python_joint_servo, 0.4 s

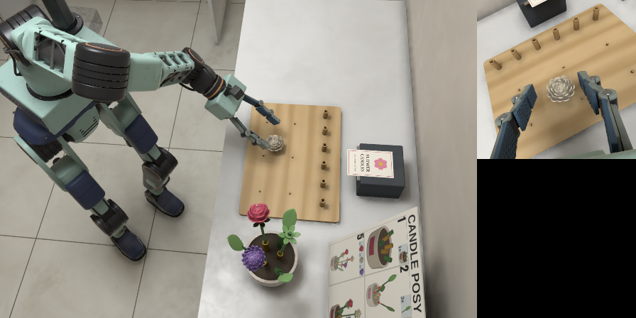R joints 9 64 50 131 33 -63 130, 493 265 83, 69 22 -69, 30 -95 0, 70. Torso joints 420. Camera 916 -268 1162, -35 34 -87, 78 62 -7
arm.servo_j([0.163, 1.118, 0.869, 2.279, 0.569, -1.101, 2.271])
arm.gripper.move(0.070)
torso.move(0.420)

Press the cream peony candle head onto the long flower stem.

arm.servo_j([0.140, 1.205, 0.815, 2.205, 0.500, -1.098, 2.274])
